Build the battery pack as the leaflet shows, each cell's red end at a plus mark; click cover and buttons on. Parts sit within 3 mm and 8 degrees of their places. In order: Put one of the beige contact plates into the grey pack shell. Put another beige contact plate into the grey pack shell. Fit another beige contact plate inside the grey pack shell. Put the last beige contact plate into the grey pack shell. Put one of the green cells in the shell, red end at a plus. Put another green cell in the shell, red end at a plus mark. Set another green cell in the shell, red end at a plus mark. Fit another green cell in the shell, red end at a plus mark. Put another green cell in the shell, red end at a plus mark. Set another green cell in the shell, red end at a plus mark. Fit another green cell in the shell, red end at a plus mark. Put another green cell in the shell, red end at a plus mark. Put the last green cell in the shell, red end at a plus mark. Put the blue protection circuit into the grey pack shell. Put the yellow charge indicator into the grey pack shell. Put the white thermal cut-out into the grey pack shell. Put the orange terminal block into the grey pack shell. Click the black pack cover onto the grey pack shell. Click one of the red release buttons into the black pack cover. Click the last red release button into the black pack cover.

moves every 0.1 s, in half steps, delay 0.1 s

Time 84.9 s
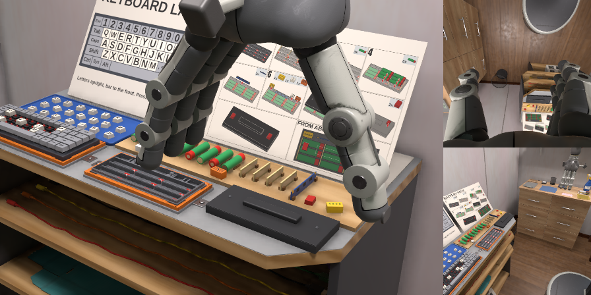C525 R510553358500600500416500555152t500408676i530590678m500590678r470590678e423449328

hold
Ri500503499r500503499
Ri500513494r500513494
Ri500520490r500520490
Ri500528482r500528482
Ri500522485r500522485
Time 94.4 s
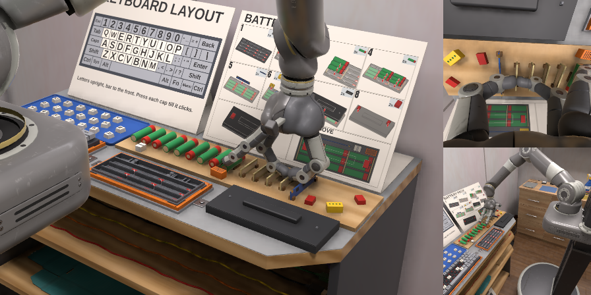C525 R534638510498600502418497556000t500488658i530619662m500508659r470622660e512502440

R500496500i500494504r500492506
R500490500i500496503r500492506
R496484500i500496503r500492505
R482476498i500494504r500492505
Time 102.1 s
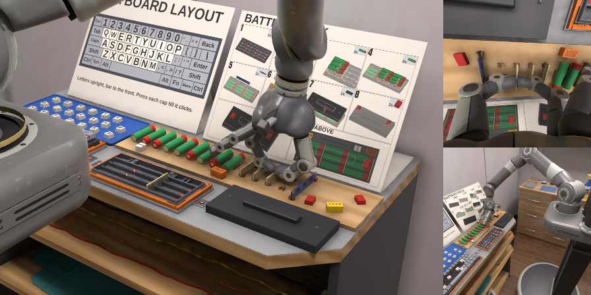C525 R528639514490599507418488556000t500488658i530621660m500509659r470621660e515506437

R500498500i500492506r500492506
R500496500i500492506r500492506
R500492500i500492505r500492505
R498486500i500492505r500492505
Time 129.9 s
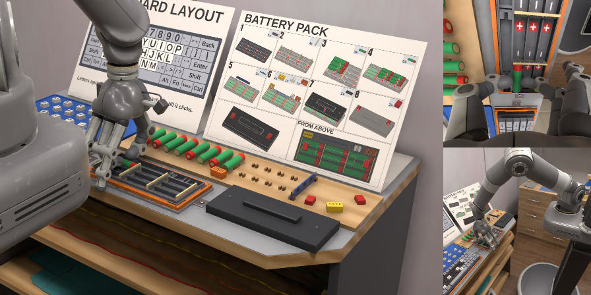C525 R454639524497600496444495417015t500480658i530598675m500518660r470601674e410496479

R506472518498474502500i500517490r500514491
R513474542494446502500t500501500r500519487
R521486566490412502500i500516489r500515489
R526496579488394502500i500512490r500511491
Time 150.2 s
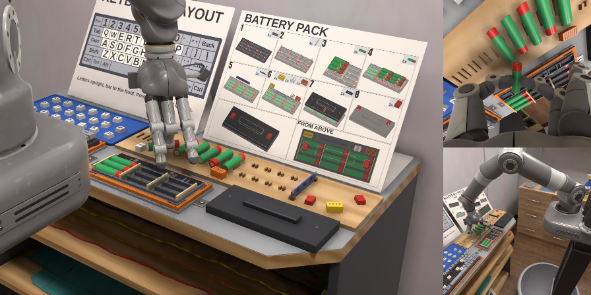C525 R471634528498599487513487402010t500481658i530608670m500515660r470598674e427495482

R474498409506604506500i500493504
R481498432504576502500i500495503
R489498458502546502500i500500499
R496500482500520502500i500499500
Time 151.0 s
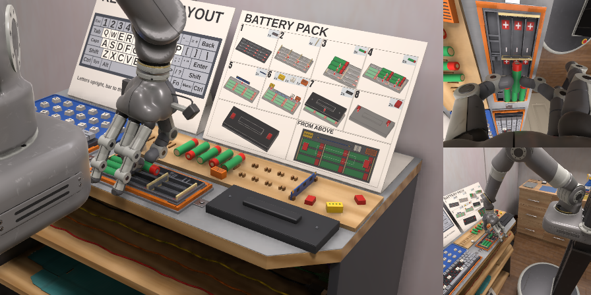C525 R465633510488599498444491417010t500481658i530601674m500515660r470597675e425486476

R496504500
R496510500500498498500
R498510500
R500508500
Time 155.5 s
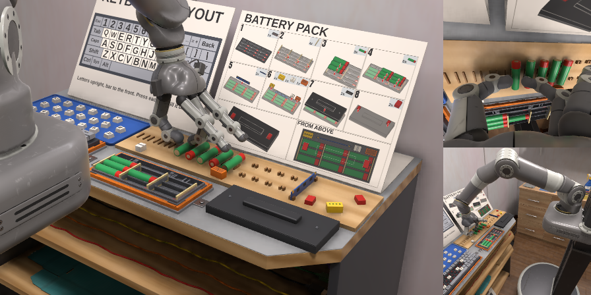C525 R484639544517598489580480444015t500480658i530625657m500518661r470625657e433507488

hold
R502502500
hold
hold
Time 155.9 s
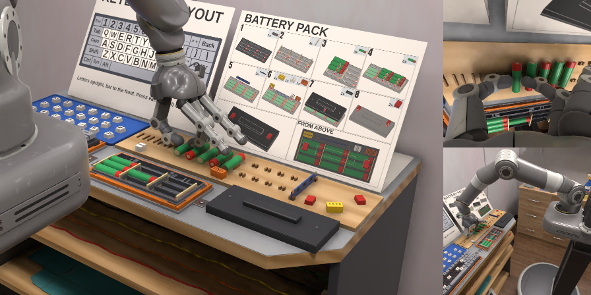C525 R484639544517598489580480444014t500480658i530625657m500517660r470625657e433507488

R500502498t500502500m500498500
Rt500505500m500495500
hold
Rt500499500m500495500
Rt500501499m500498499r500499501
Rt500503498i500497502m500495497r500495504
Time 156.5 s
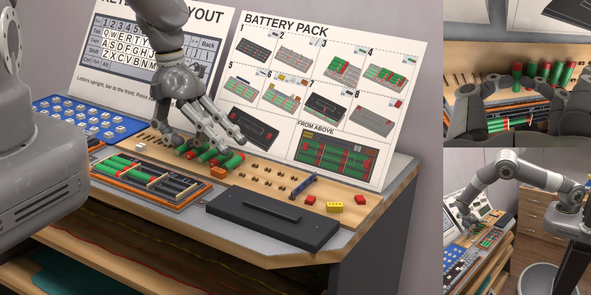C525 R484640544517598489581480444010t500481659i530625657m500514661r470625657e433507488

Ri500492506r500493506
R500500500t500505498i500492507r500493506
Ri500492506m500495498r500492506
R500498500i500492506r500492506
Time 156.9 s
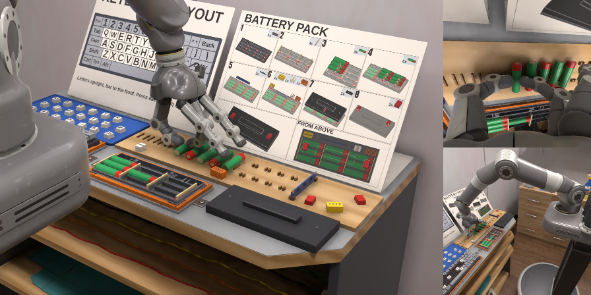C525 R484640544517598489581480444010t500481658i530618663m500514660r470618662e433507488

R500496500i500492506r500492506
R502490500i500492505m500494497r500492505
R500484500i500492505r500492505
R496478492500512502500i500495503r500492505
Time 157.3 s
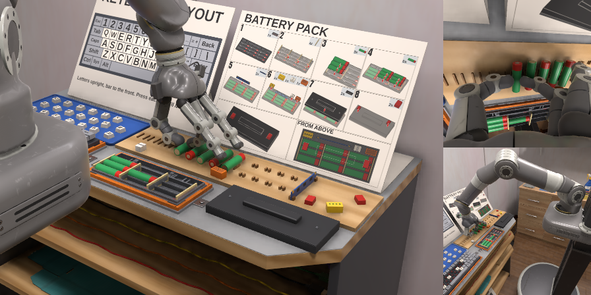C525 R484638544517598489580480444010t500482658i530608670m500515661r470608669e433506487

R492472482498528502500i500495503r500492505
R483476462498558504500
R471490443498590506500e490482492
R464498431500606506500e492478490
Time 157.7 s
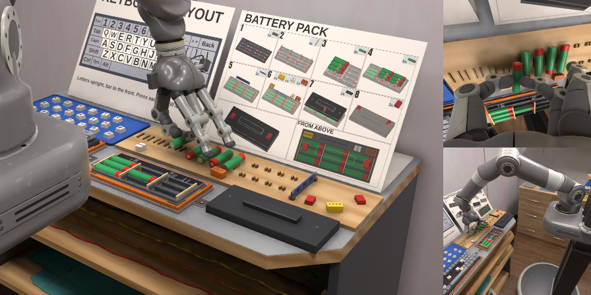C525 R480634538510598484558481421010t500482658i530603673m500515661r470600674e431502486

R464498427500612508500e490472486
R466498425502612508500e490468484
R464498425502610506500
R471500439502588506500
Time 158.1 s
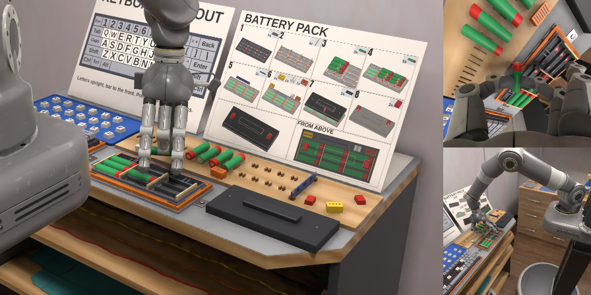C525 R472633522491599486480484403010t500482658i530602673m500515661r470599675e428494482

R481498460502556504500
R492498480500528502500
hold
hold
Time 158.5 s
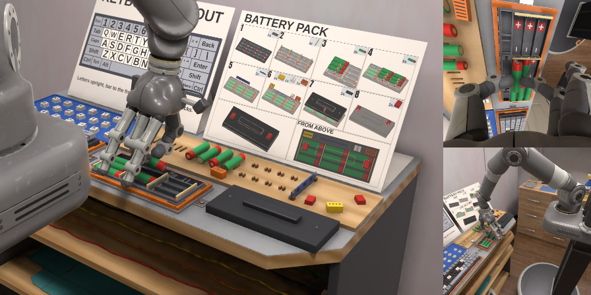C525 R468633514484598492445485418010t500482658i530602673m500515661r470599675e427491480

hold
R500506502500500500500
R498512502500502502500
R498512502
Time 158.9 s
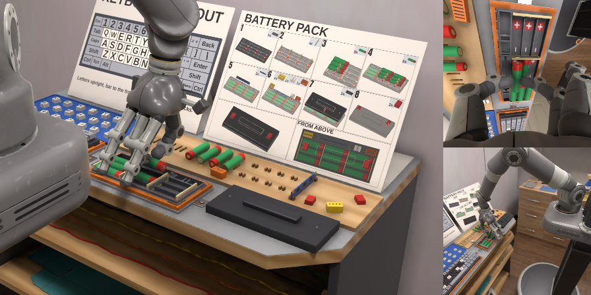C525 R468634515484598492445484418010t500482658i530602673m500515661r470599675e427492481

R500508500500500500500
R502502498
R504502498
R504506500500500498500
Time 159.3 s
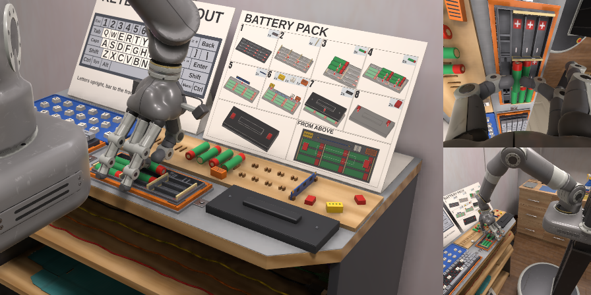C525 R468636515484598492445484418010t500482658i530602673m500515661r470599675e428493481

R500510500498500496500
R496510500496500494500
R498510500496500492500
R500510500496500492500
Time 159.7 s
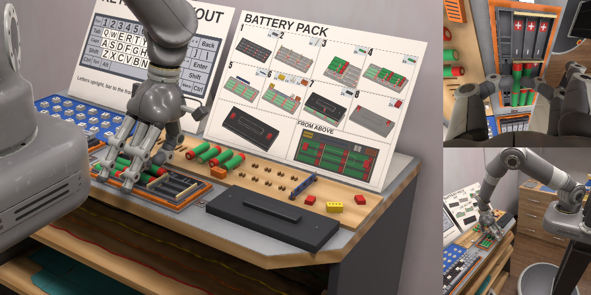C525 R468638515487599490445484418010t500482658i530602673m500515661r470599675e424496482

R498506502496500492500
hold
hold
hold
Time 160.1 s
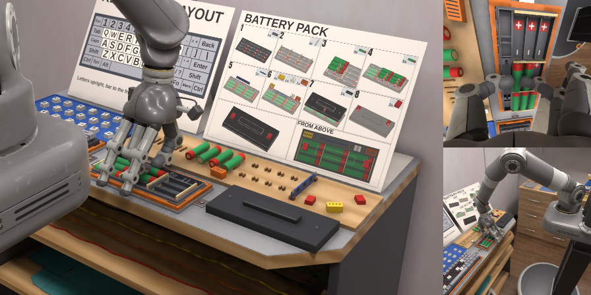C525 R468639515491599488444485419010t500482658i530602673m500515661r470599675e421497483

Rt500503498i500499500m500495497
Rt500501499m500498499
Rt500499500i500501500m500501500
Rt500498500i500501500m500502500
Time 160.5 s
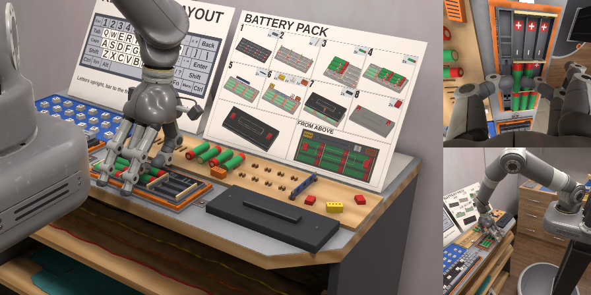C525 R468639515491599488444485419010t500481658i530601673m500515661r470599675e421497483

Rt500497500m500503500
Rt500498500i500506496m500503500r500507496
hold
Rm500502500
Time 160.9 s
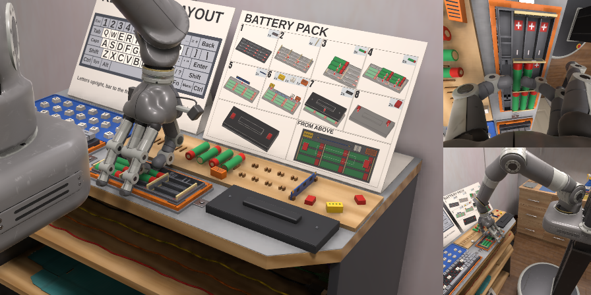C525 R468639515491599488444485419015t500479658i530606671m500517660r470604672e421497483

hold
R500494498
R500486500m500501500
R506476506498488500500i500505497r500506496
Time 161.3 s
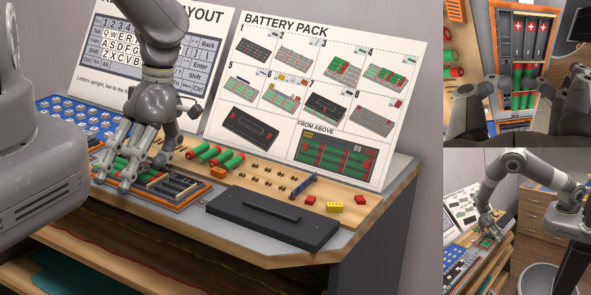C525 R468637515491599488444485419016t500479658i530608669m500518660r470606671e421496482

R512472514498474500500t500501500i500510493m500499500r500512491
R525480529498450502500i500512491m500499500r500514490
R535492543498426502500i500510492r500512491
R541500549498414500500i500507494r500508494
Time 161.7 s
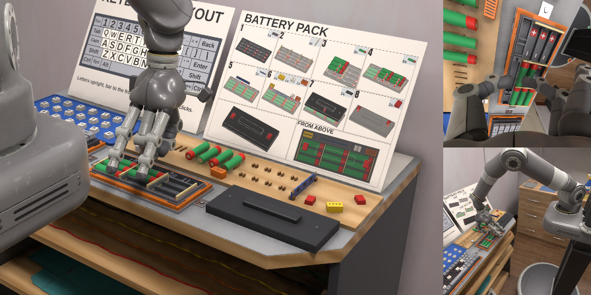C525 R473633521496599484478483404015t500480658i530620661m500518660r470620661e425496483

R539500549498412498500i500505496r500504496
R539498549498412498500
R541498549498414498500r500501499
R541498549500414498500r500505496
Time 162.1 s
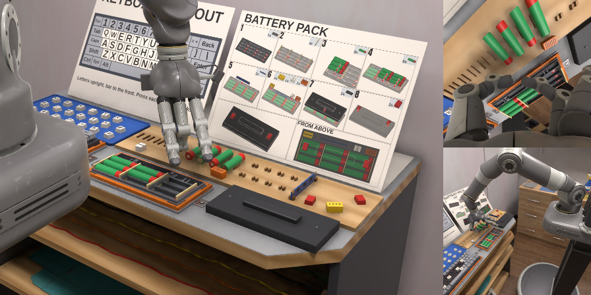C525 R483633532508598483543481412015t500480658i530625657m500518660r470620661e431500485

R539498545500416500500r500505496
R531498535500434498500
R520500522500460498500
R506500510502482500500
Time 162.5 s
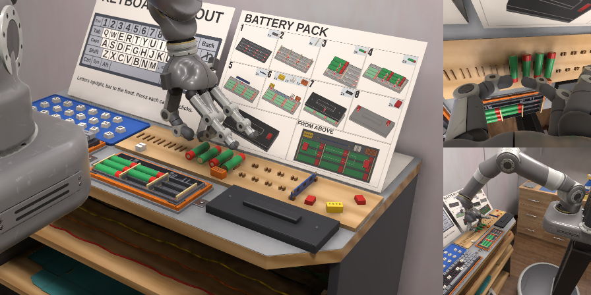C525 R490633540516598488580480443015t500480658i530625657m500518660r470624658e437501485

R502500502502496500500
hold
hold
R496512498
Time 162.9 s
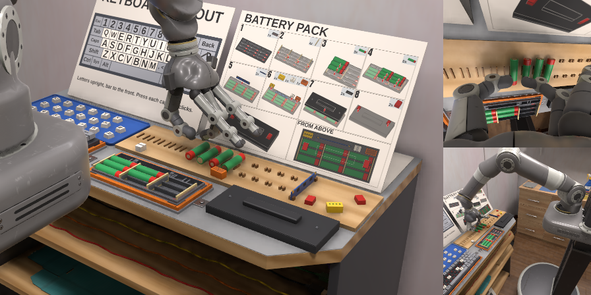C525 R490633540516598489581480445015t500480658i530625657m500518660r470623658e437501485

R496524498
R498528498500502500500
R500524500
R500518500
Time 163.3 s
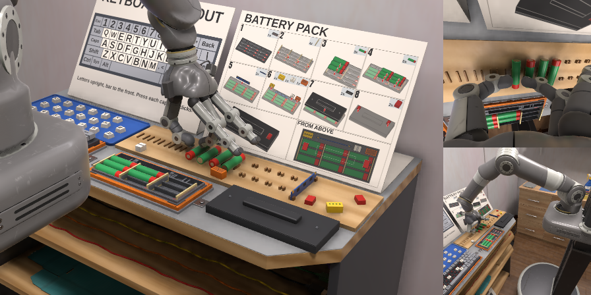C525 R490638540516598489580480444015t500480658i530625657m500518660r470623658e437504487

R500512500
hold
hold
Rt500504499m500496500
Rt500505499m500495500
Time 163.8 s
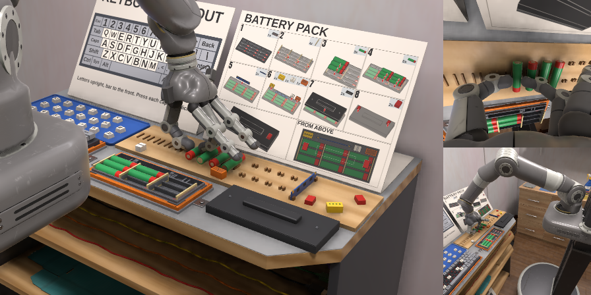C525 R489640540516598489580480444013t500480658i530625657m500517660r470623658e437505487

hold
Rt500499500m500499500
Rt500501499i500499501m500496498r500500499
Rt500502498i500494505m500494497r500496504
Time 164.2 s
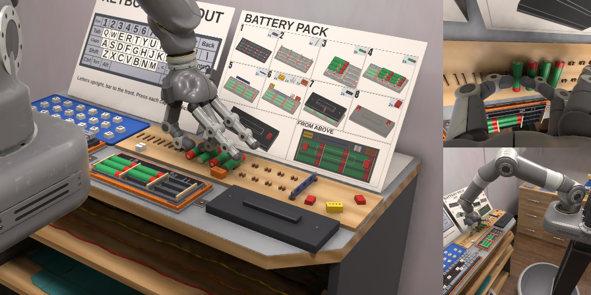C525 R490640540516598489580480444010t500482658i530625657m500515660r470623659e437505487

Rt500503498i500491507r500492506
Rt500504498i500492507m500494497r500492506
Ri500492506r500492506
R500498500i500492506r500492505
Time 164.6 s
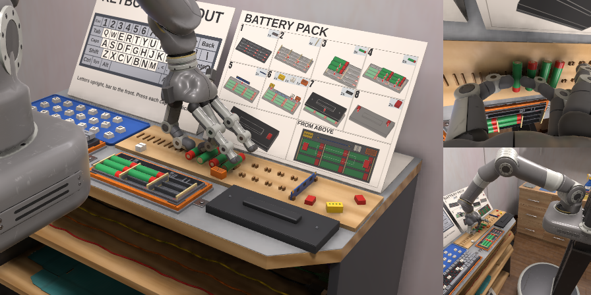C525 R490640540516598489580480444010t500482658i530616665m500515660r470614666e437505487

R500494500i500492506r500492505
R500488500i500493505r500493504
R498482498500498500500i500496503r500493504
R492476490500488500500i500500499r500493504
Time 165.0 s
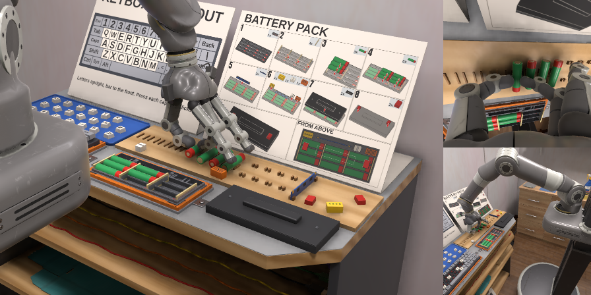C525 R489637540516598489581480444010t500482658i530607671m500515660r470605671e437503486

R483474476500472500500
R469482457502446498500
R455492439504424498500r500497501
R447498431504414500500
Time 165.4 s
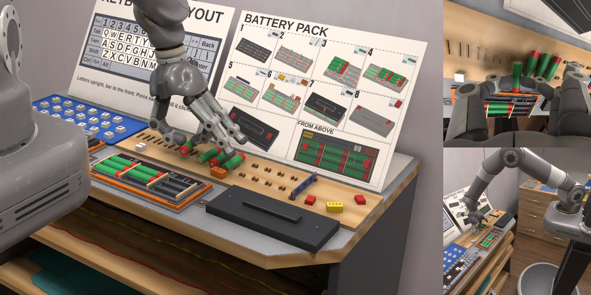C525 R483634531520598498596480479010t500482658i530604673m500515660r470599674e435490480

R446498429504412502500
R449498431504412502500
R451498431504412504500
R451498431504414504500
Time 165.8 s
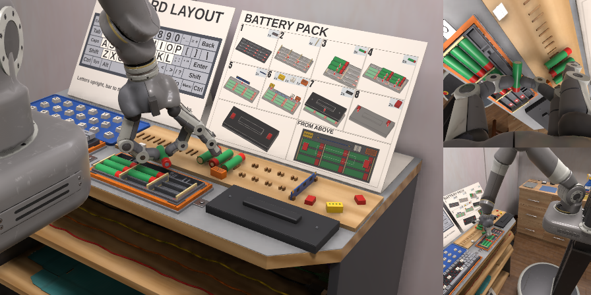C525 R471633516515598514588480544010t500482658i530603673m500515660r470598675e442476469

R455498437504418504500
R465500453502438504500
R477500470500462504500
R492502488498484504500
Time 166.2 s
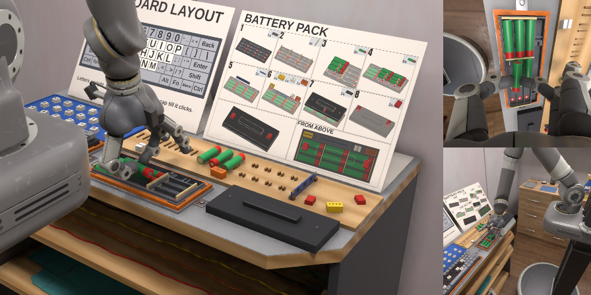C525 R462633506505598521558480579010t500482658i530603673m500515660r470598675e451471462

hold
R500500500
hold
hold
R502506498
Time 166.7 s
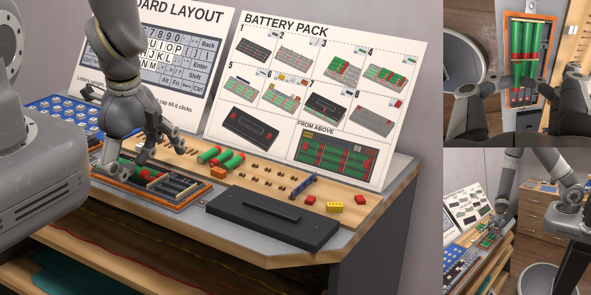C525 R462633506504598520557481580010t500482658i530603673m500515660r470598675e453471462

R502510498498500498500
R502510498
R500508500
R502504498
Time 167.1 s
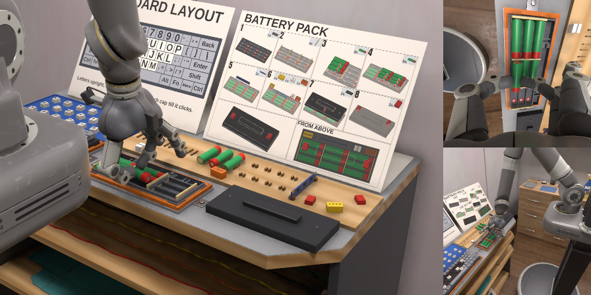C525 R462635505504598519557481580010t500482658i530603673m500515660r470598675e453473464

R504502498
R502504498500500498500
R500510500498500496500
R498514502496500492500
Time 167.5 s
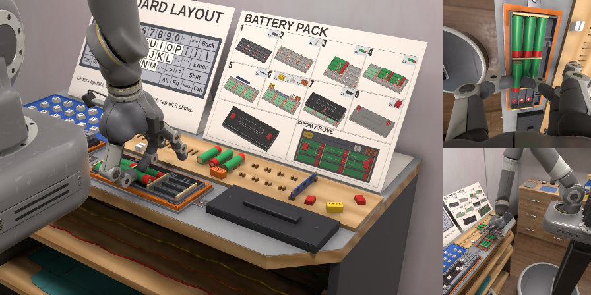C525 R463636505505598519556481580010t500482658i530603673m500515660r470598675e451474465

R498514502494500490500
R498508500496500492500
R498504500498500494500
R500502500498500496500
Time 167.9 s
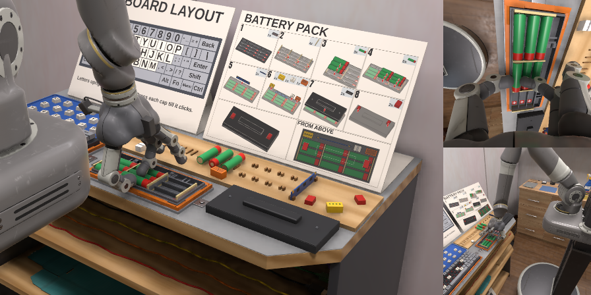C525 R462639505511598516555481581010t500482658i530603673m500515660r470598675e442476469

hold
hold
hold
Rt500502499i500503498m500497498
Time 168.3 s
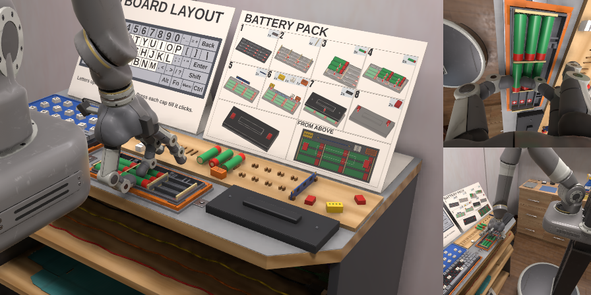C525 R462639505512598515555481581010t500482658i530603673m500515660r470598675e441476469

Rt500500499i500501500m500499500
Rt500498500m500502500
Rt500497500m500503500
Rt500498500
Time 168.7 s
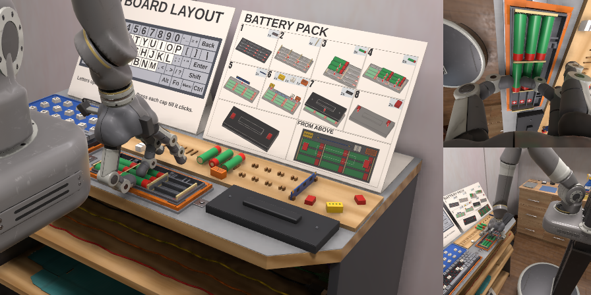C525 R462639505512598515555481581011t500481658i530603673m500515660r470598675e441476469

Rr500502499
R500496500i500502499r500503498
R500488500m500501500
R510480504500492500500i500508495r500510495
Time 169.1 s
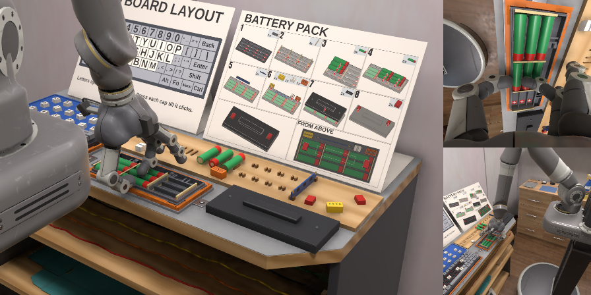C525 R462638505512598515555481581015t500480658i530605672m500518660r470599674e441476468

R524474509500476500500i500513491r500514492
R540476517500462500500i500510493r500515490
R553486523502452500500r500515489
R557496527502446502500i500510492r500512491
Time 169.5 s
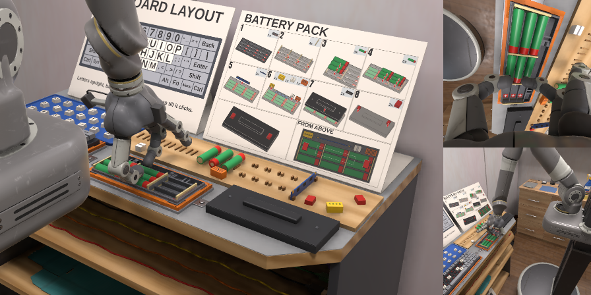C525 R469633508509598518536480591015t500479658i530615666m500518660r470613665e454473463

R559500529500444502500i500509492e613518472
R561500529500444502500i500505495r500504497e605522468
R559500529502442502500i500505496e605528464
R561498529502442502500r500501499e605534460
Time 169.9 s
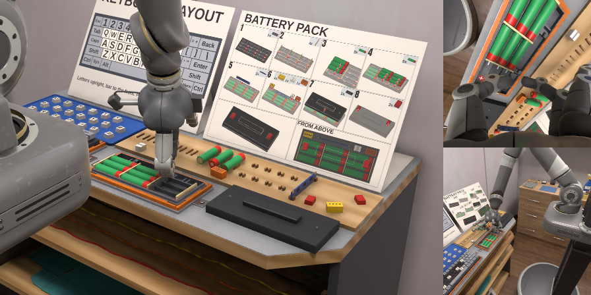C525 R481633514500598520495480598016t500479658i530620662m500518660r470624657e477478456

R561498527502444502500i500505496e603542458
R563500531502440502500i500505496e601552456
R567500535502434502500i500503497r500502498e601566456
R571500536502432504500i500501499e605584452
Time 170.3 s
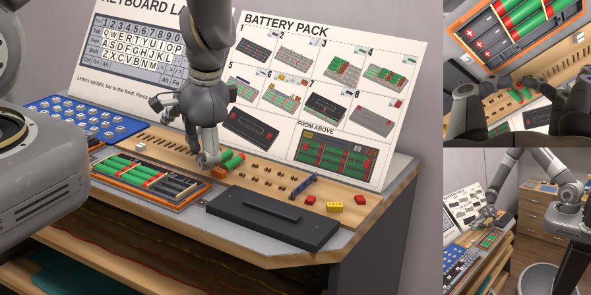C525 R494633520490598518452479585016t500479658i530624658m500518660r470622659e499489447

R567498533502438504500i500501499e589588458
R555500525502450502500i500503497e554568479
R532500517502468500500i500503497e524540495
R512500510500486500500
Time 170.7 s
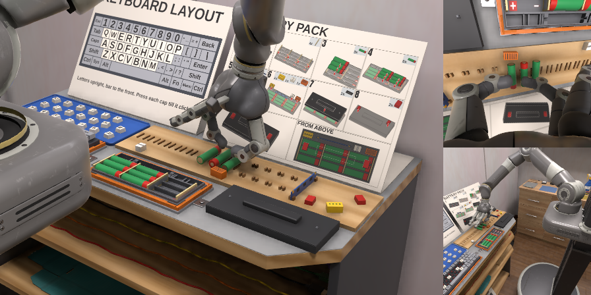C525 R508633526482597513421477557016t500479658i530623659m500518660r470622659e512504441

hold
hold
hold
R498512500
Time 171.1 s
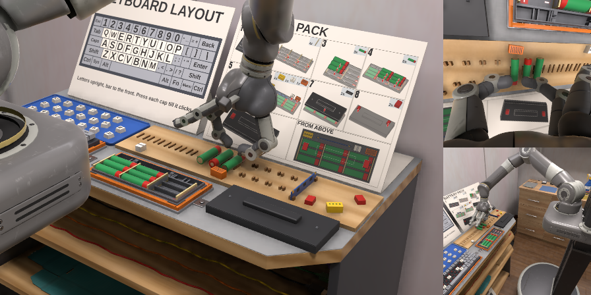C525 R509633527481597512420477555016t500479658i530623659m500518660r470623659e512504441

R498524502500498498500
R498528502
R498524500
R500518498
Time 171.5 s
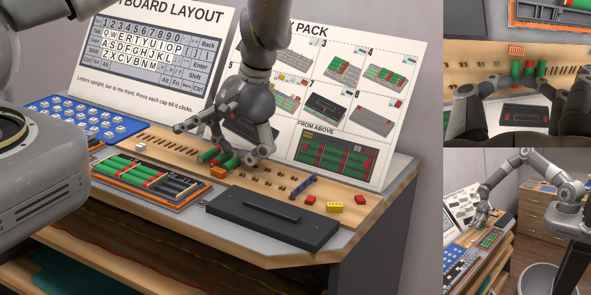C525 R508638527482598512419478554016t500479658i530623659m500518660r470623659e512507443

R502512500
hold
hold
hold
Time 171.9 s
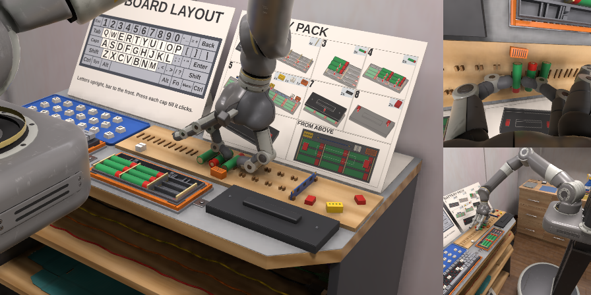C525 R508640527482598512419478554015t500479658i530623659m500518660r470623659e513508444

Rt500505500i500502498m500495500r500502498
hold
Rt500505500
R498500500t500500499m500499500
